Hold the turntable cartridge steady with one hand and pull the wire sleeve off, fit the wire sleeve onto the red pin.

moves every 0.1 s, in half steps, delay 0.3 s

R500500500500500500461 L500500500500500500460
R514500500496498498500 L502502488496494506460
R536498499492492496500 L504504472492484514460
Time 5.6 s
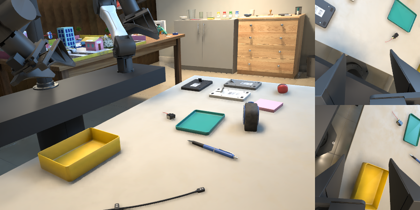C520 R436538434549581532587459471075 L496527507539584463496462408075

R556500503488488496500 L507510458488472524461
R574502509482484494500 L509514446484458534500
R588502513478480490500 L513516436479448540500
R594504513476480488500 L513518432473438544500
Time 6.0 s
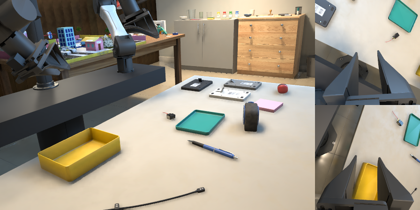C520 R436539434548582532587460472036 L496528507538585465499462407022

R596512515474478490500 L513524430471432548500
R598516517474476490500 L513530430469426554500
R602520517472474490500 L513536430469420558500
R606524518472472490500 L513538428467416560500
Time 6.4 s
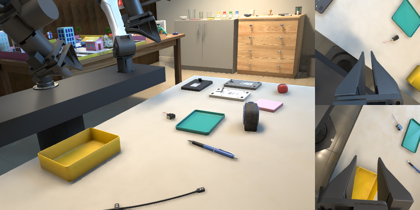C520 R445540437545584532589459482036 L498532500530590469522462410011

R608528518470472490500 L513542426467414564500
R608534520470470492500 L513546426467410566500
R602542523470470494500 L513550424467410568500
R592550523470468498500 L511552424467408570500
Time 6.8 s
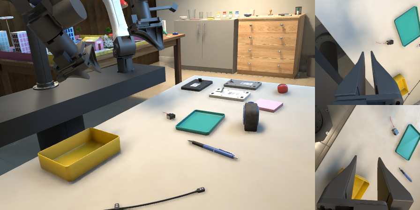C520 R456544440542586529590457496036 L500538494518594470556465425011

R588554523470468500500 L505560426469408570500
R586558521468468500500 L499568432471406572500
R584558521468468502500 L495572434473408574500
R580560521468468502500 L497568434473408572500
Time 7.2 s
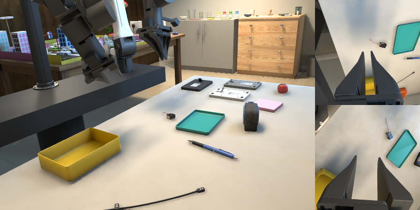C520 R469549443540588524589456511036 L502546487504594466587480455011

R574564519470468502500 L499566434473410570500
R570566517470468504500 L501564434473412568500
R564566515472468504500 L501562438475416566500
R560566515472470504500 L499560444475420566500
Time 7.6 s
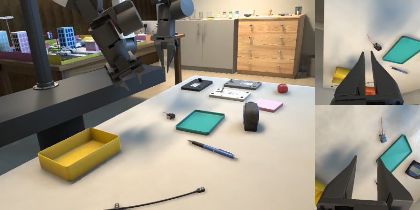C520 R482555447538590519586457528036 L502556481491590458599505491011

R554562515474472504500 L501556448477424562500
R548558515474474504500 L503550450477428558500
R542556513476476506500 L503544452479436552500
R536552511478478506500 L503538456481442546500
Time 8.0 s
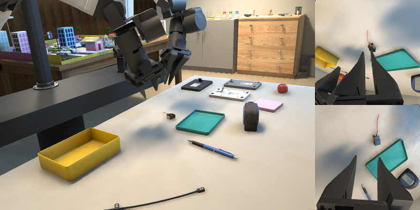C520 R492562449537592514582460542036 L503565475485583446592531523011

R524546508482482506500 L503528462483454538500
L504518470486466528500
R498530500490490508500
hold
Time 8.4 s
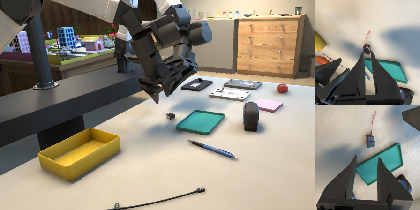C520 R500567451537592510577464552036 L503571470484576437574551543011

hold
R498516504 L498506496
R498522510500494506500 L498516494500498502500
R500532516506492508500 L498524490502498496500
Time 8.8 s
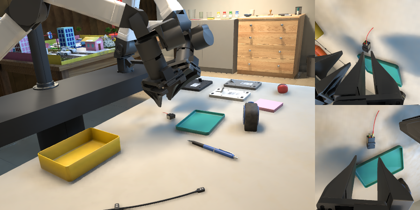C520 R501569451535593508576467556036 L504572467486572432565558548011

R502548522508490512500 L498532480502498492500
R502564528510486514500 L496538474500498490500
R502572532510484516500 L492542472
R502572534510484516500 L490542474502498494500
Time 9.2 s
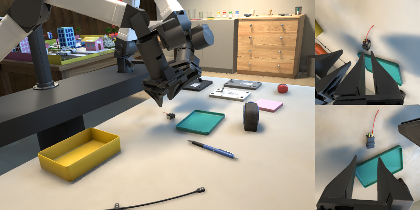C520 R501569452535593509575467557036 L504572466486571431565559548011

R504562530508486512500 L488538482502500496500
R504546526506490508500 L486532490504500500500
R502530520
L488520500
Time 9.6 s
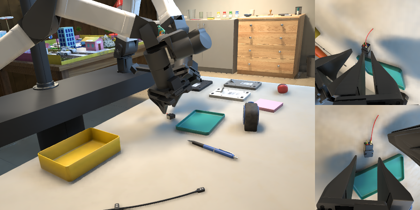C520 R504577454531594513574467559036 L503576463488571431568557547011

hold
hold
R498518508506494502500 L492516500502498502500
R500522504508494502494 L490516494500498502500
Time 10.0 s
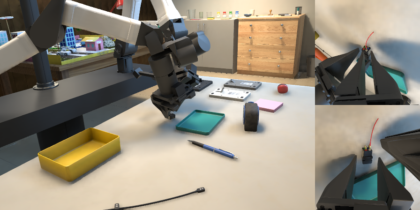C520 R505580456530594515573467560036 L502578461488572431568556547011

R500526502510494504500 L490516492
R498530498508496506493 L490518492498498502500
R498528498506498506495 L492520492
R498524496504498506493 L494524494500496502500
